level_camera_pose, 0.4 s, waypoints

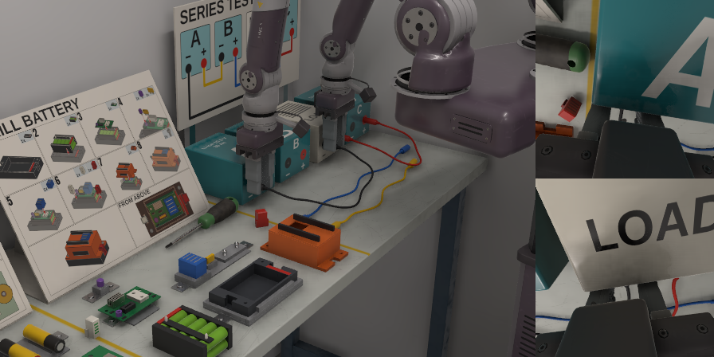R 156 693 1770, 1 100 0, 53 0 85, 29. L -7 696 1546, 1 100 -1, 57 0 82, 30. Base. Camera 744, 0 40 91, 100 -1 0
R539673692501600500553500585029 L498674636501600499557500582030 B500500500

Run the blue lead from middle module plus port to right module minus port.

R539673692501600500554500584030 L498674636500600499557500582030
